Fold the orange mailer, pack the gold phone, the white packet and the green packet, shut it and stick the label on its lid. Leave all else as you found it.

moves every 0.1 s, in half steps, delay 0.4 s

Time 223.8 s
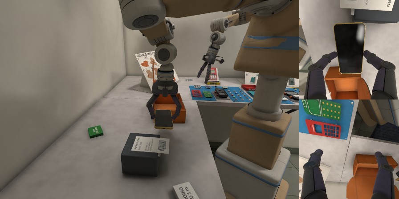C521 R577564498473596497503498400126t500426646i500574647e635478531 L515573395499600500400499504063t500543646i500463646e496482352

L493496600
L491496602502502500500
L491496600
L491496600
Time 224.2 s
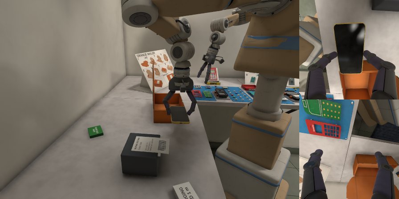C521 R577564498473596497503498400126t500426646i500574647e635478531 L528573405501600499400501504063t500543646i500463646e494480374

L489496600
L490498598
L490510594
L493528582
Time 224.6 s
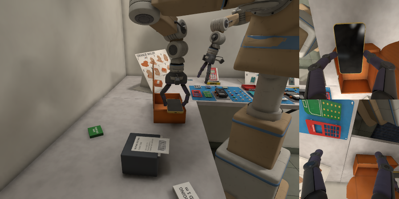C521 R577564498473596497503498400126t500426646i500574647e635478531 L526573427501600499400501505063t500543646i500463646e497479391

L497558550
L498582520
L500578502
L499558496
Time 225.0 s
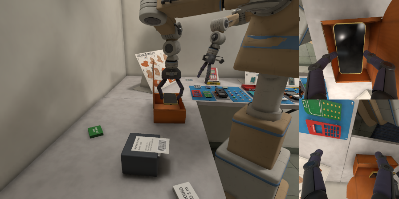C521 R577564498473596497503498400126t500426646i500574647e635478531 L523574449501600499400501505063t500543646i500463646e505480406

L499540494
L501528496t500493499i500511498
L501514496t500498500i500504500
Lt500501500i500499500
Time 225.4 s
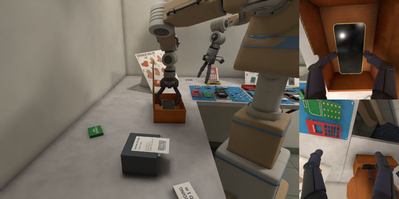C521 R577564498473596497503498400126t500426646i500574647e635478531 L523589456501600499400501505063t500543646i500463646e511489413

Lt500503500i500497500
Lt500505500i500494500
Lt500505500i500490500
Lt500502500i500489500
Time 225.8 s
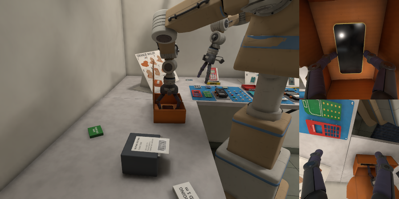C521 R577564498473596497503498400126t500426646i500574647e635478531 L523596456501600500400501505063t500544646i500463646e513494413

Lt500499500i500489500
L502496498t500498500i500491500
L502476498t500498500
L502452498i500499500
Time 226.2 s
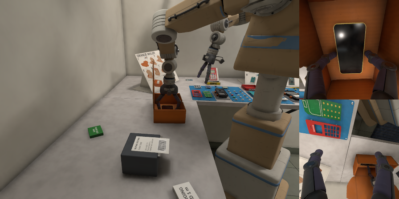C521 R577564498473596497503498400126t500426646i500574647e635478531 L522596456500600500400501505072t500548646i500460646e513494413

L500426498i500504500
L503414496i500505500
L500414498
L502432490t500497500i500506500
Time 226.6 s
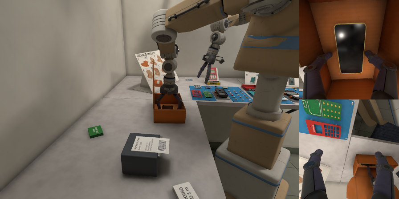C521 R577564498473596497503498400126t500426646i500574647e635478531 L523594456500600500400500505082t500547646i500449646e512493413

L507460454498498500500i500506500
L510484414496494499500t500498500e467488451
L512494392494492499500t500498500e466482445
L515498389494492499500i500505500e468482441
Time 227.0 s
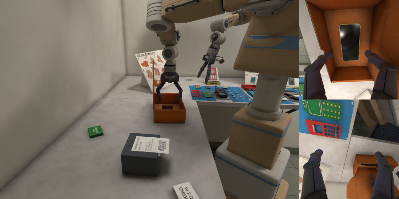C521 R577564498473596497503498400126t500426646i500574647e635478531 L523578456500600500400500505077t500547646i500453646e508483411

L515498389494492499500t500494500i500510500e471494438
L515498391493492497500t500499500i500500501e475502436
L515498391493492497500i500497500e480504435
L513498390492492499500e480502431
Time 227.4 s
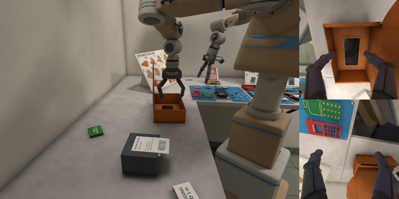C521 R577564498473596497503498400126t500426646i500574647e635478531 L524573441500600498400500501069t500544646i500458646e502479401

L512498392494492499500i500497500e485504428
L512500394493492497500e488506422
L506502393489492492500e496506416
L500506392484492489500
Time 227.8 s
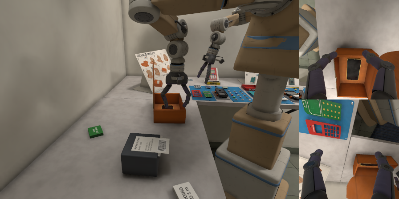C521 R577564498473596497503498400126t500426646i500574647e635478531 L527573418501600495400501495063t500541646i500461647e496478387

L494508393486492487500
L491512397492492490500
L489512394495492495500
L489512394498492500500
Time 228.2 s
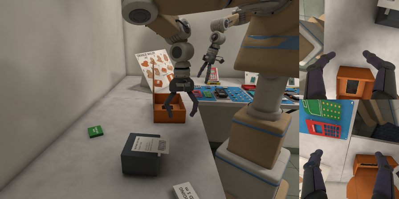C521 R577564498473596497503498400126t500426646i500574647e635478531 L529573395504599490401503489067t500542646i500458647e494479369

L490512392499492506500
L491512395498494512500
L491510395497494514500
L491510395496494511500
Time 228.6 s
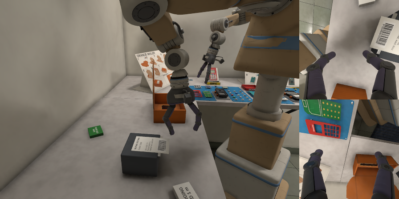C521 R577564498473596497503498400126t500426646i500574647e635478531 L527576372513598484402510483067t500542646i500458647e497480344

L492510405495494507500
L493508419495496503500
L494506436496496501500
L496502455
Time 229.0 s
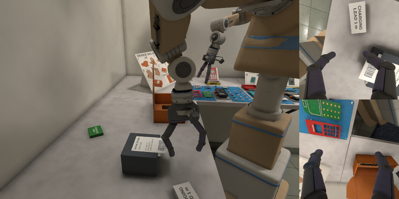C521 R577564498473596497503498400126t500426646i500574647e635478531 L525579349508598483403504477067t500542646i500458647e512478319

L499500473
hold
hold
hold
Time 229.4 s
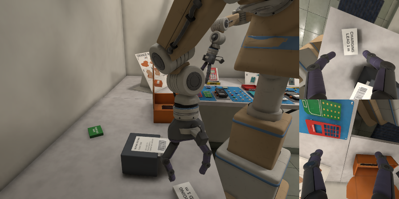C521 R577564498473596497503498400126t500426646i500574647e635478531 L522582332506598481404500474067t500542646i500458647e525475307

hold
hold
L500498500
hold
hold
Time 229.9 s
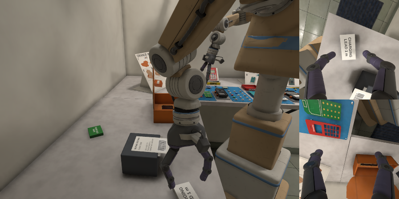C521 R577564498473596497503498400126t500426646i500574647e635478531 L522582328506598480404500473067t500542646i500458647e527474306

L502498500
hold
L504502499500498500500
L509522496500496500500e481502513
L512544492e462504529
L507554493500498502500e447510541
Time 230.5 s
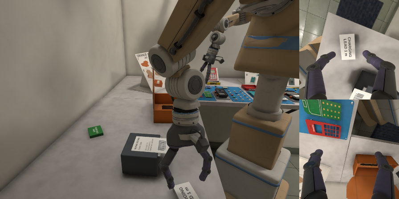C521 R577564498473596497503498400126t500426646i500574647e635478531 L522582328506598480404500473067t500542646i500458647e527474306

L505554495500498502500e449518543
L506540499
L506522501
L504508501
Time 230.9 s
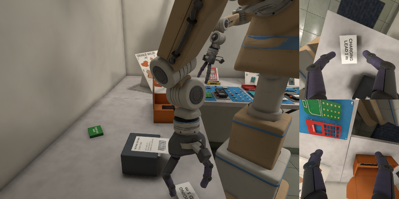C521 R577564498473596497503498400126t500426646i500574647e635478531 L523589327506598480404500471067t500542646i500458647e523474309

Lt500494500i500506500
Lt500488500i500512500
Lt500488500i500512501
Lt500499500i500504500
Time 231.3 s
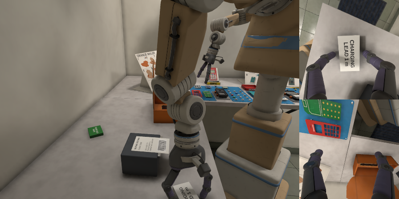C521 R577564498473596497503498400126t500426646i500574647e635478531 L523596327506598480404500471066t500542646i500459646e515478316

Lt500495499i500509499
Lt500494499i500512499
Li500512499
Lt500494499
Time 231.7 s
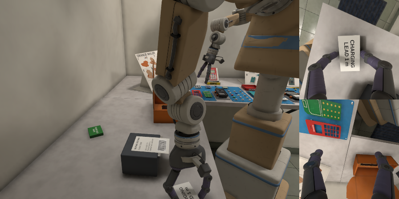C521 R577564498473596497503498400126t500426646i500574647e635478531 L524596327506598480404500471052t500533646i500465646e515478316

L500500500t500493499i500509499
L500492500
L500480500
Re498500500 L502456498e520474479
L504434501
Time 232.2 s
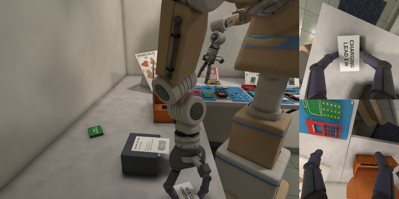C521 R577564498473596497503498400126t500426646i500574647e635478531 L524597327506598480404500471046t500532646i500469646e515478316

L504422499i500510498
L502424500
L502440498
L502458498
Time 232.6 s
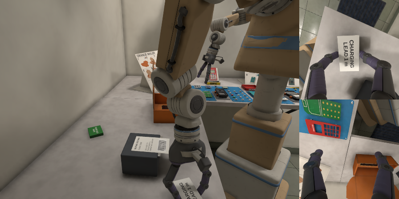C521 R577564498473596497503498400126t500426646i500574647e635478531 L523591327506598480404500471045t500531646i500469646e518475313

L502478500
hold
hold
hold
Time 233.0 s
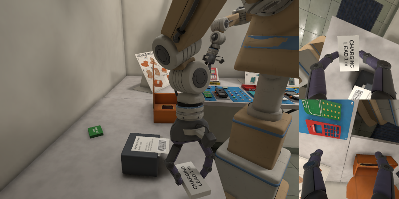C521 R577564498473596497503498400126t500426646i500574647e635478531 L523577327506598480404499471045t500531646i500469646e526467307

L504496523500502500500
L503496551500504498500
L501496580501506496500
L501496594499506494500
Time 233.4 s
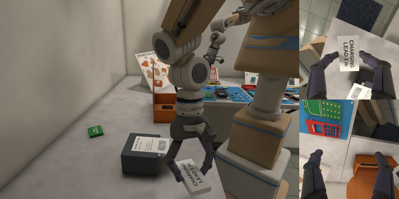C521 R577564498473596497503498400126t500426646i500574647e635478531 L523576327506598480404500471045t500531646i500469646e527466306

L501496602498506491500
L501496604497506493500
L503496604498508498500
L505496603500510502500e439534617
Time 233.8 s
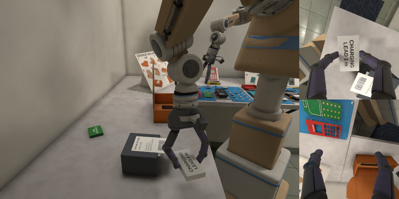C521 R577564498473596497503498400126t500426646i500574647e635478531 L523575339507598480403502474045t500531646i500469646e520471311

L505496605501510506500e445516628
L503494604502510509500e455498630
L505494603503510507500e468484634
L501494602502510502500e481470631
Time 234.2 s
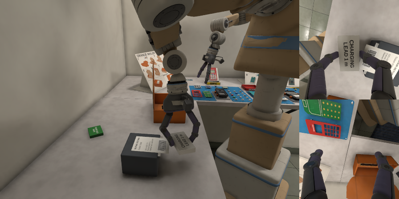C521 R577564498473596497503498400126t500426646i500574647e635478531 L523575362509597478402505479045t500531646i500469646e504483330

L501494602502508500500e495462625
L503496604502508500500e506460621
L503496604500508500500e516476611
L503494604500508500500e523490596
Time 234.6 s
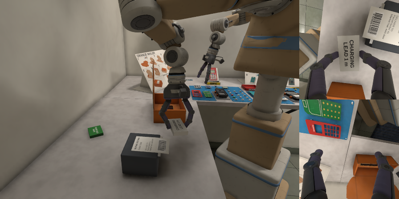C521 R577564498473596497503498400126t500426646i500574647e635478531 L523575384503598479401500487045t500531646i500469646e495483358

L503494604502510498500e526496586
L501496600502510500500e530504577
L501496604502510500500e536510578
L501496602502508500500
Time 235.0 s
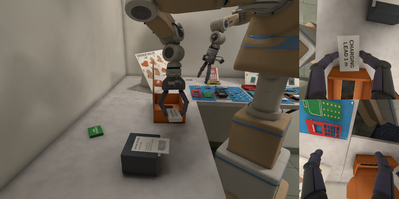C521 R577564498473596497503498400126t500426646i500574647e635478531 L522574406502598478400500492045t500531646i500469646e495476384

L502502598502508500500
L501512592502508500500
L502544565
L502574535502502502500
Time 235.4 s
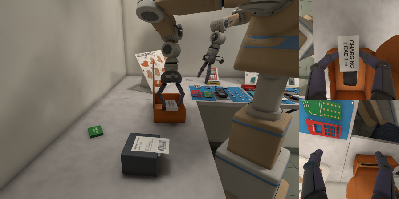C521 R577564498473596497503498400126t500426646i500574647e635478531 L522574429501598479400501500045t500531646i500469646e502477402

L500574510502502502500
L498558500
L499542496
L501528496t500496500i500508499
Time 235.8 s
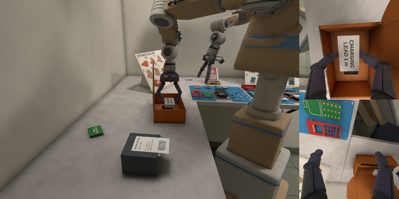C521 R577564498473596497503498400126t500426646i500574647e635478531 L522581446500598478400501504045t500531646i500469646e512481416

L501514496t500499500i500503500
Lt500501500i500499500
Lt500503500i500496500
Lt500505500i500494500
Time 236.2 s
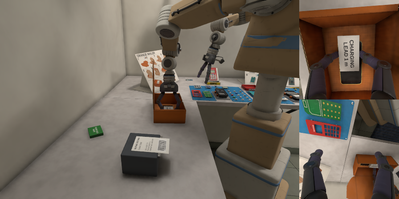C521 R577564498473596497503498400126t500426646i500574647e635478531 L522593447500598479400501505045t500531646i500469646e518490420

Lt500504500
Lt500504500i500498500
Lt500504500
L501498494t500504501
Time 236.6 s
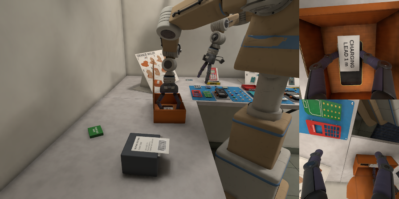C521 R577564498473596497503498400126t500426646i500574647e635478531 L522594447499598479400500505048t500532645i500467646e518491420

L501482494t500504501
L499460496
L501434496t500500501
L501418496t500499500i500499500e481440494
L501424496i500499501e488440500
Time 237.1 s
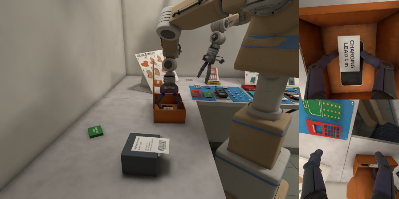C521 R577564498473596497503498400126t500426646i500574647e635478531 L522594447499598479400500505055t500536645i500464646e518491420

L502436490t500505500i500493501e491444494
L507464452504496501500t500508500i500492500
L512486413509492504500i500493500
L516494391513490505500
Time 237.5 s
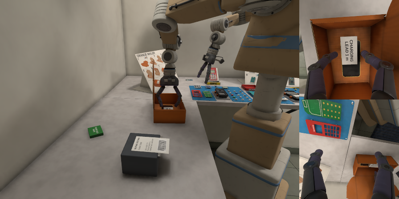C521 R577564498473596497503498400126t500426646i500574647e635478531 L522582447499598480400500505057t500538646i500464646e514483418

L519496388514490503500
L518498392512490502500
L519498390510490502500e467500416
L516496391506488499500e474502414
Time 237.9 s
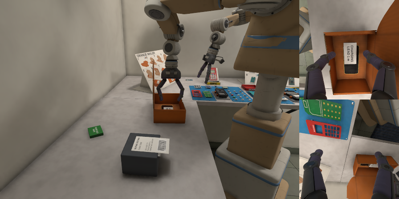C521 R577564498473596497503498400126t500426646i500574647e635478531 L523574438498598483400498502070t500544646i500457647e506474410

L508496396504488499500e477508404
L475502418512488502500e481508374
L439506444519488506500e492504348
L413508477521488506500e508502359
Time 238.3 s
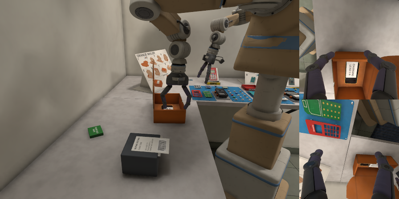C521 R577564498473596497503498400126t500426646i500574647e635478531 L526573415496600493400496494073t500545646i500456647e497475390

L402508502517490507500e513500401
L398508513515490505500
L397508515514490503500
L395508517516490503500
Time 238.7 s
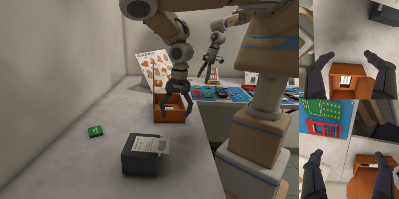C521 R577564498473596497503498400126t500426646i500574647e635478531 L521574398495600502401495484073t500545646i500456647e493476364

L397508515515490505500
L399506516513490505500
L401506516514490503500
L399508516514490503500
